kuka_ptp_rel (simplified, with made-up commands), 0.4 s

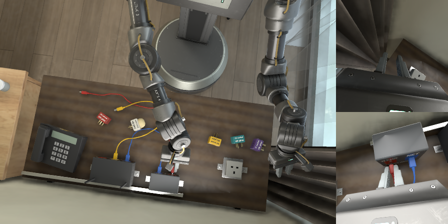R joints 81 -15 -88 28 -50 -28 -65, 766 55 846, 61 7 -79, 11 -99 0, 12. L joints 40 15 11 98 -27 -100 -142, 671 456 950, 58 33 -74, 50 -87 0, 26. Torso joints 670. Base. Camera 680 12 1919, -13 -3 -99, -24 97 0

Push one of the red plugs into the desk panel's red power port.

R: PTP_REL {A1 -1.27, A2 -6.34, A3 9.13, A4 -17.35, A5 7.57, A6 0.56, A7 -16.70}
R: GRIP(0.0)
L: PTP_REL {A1 0.01, A2 0.15, A3 -0.23, A4 -0.41, A5 0.03, A6 0.31, A7 0.20}
SET_base({forward -0.4, left 0.0, turn_left -0.05})
